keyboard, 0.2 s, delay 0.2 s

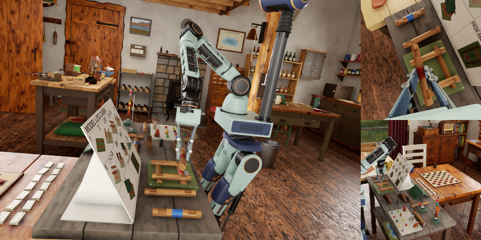R 61 357 922, 0 94 -33, -100 1 2, 22. Base. Camera 457, 3 23 97, 99 -14 0

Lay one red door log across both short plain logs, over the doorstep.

> f5 w2 q1 x22
